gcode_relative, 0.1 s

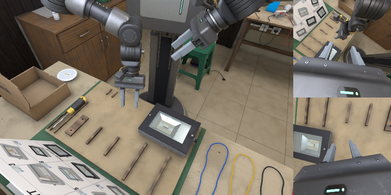R 516 -28 113, 45 9 -89, 15 -99 -3, 42. L 452 113 351, 13 -66 -74, -98 -19 0, 56. Base. Camera 938 155 651, -65 -18 -74, -29 96 3

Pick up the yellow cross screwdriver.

T1 G91 G1 X3.6 Y-24.3 Z-1.1 A0.0 B2.5 C-1.9 S42.0
T2 G91 G1 X-0.2 Y-1.4 Z-1.0
